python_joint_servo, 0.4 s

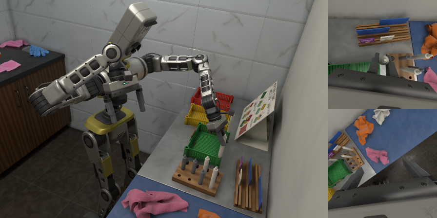R joints 127 64 -81 104 -83 111 50, 408 -331 442, 42 -7 -91, -17 -98 0, 110. L joints 104 24 -115 83 72 -55 -112, 622 109 172, 58 -1 -82, -2 -100 0, 19. Torso joints 469. Base. Camera 920 -898 936, -47 71 -52, 80 59 9
right.servo_j([2.221, 1.124, -1.407, 1.812, -1.442, 1.944, 0.867])
right.gripper.move(0.110)
left.servo_j([1.813, 0.412, -2.005, 1.444, 1.254, -0.961, -1.955])
left.gripper.move(0.019)
torso.move(0.469)
base.move(0.000, 0.000, 0.000)

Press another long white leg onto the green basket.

left.servo_j([1.794, 0.408, -2.012, 1.441, 1.232, -0.949, -1.939])
left.gripper.move(0.000)
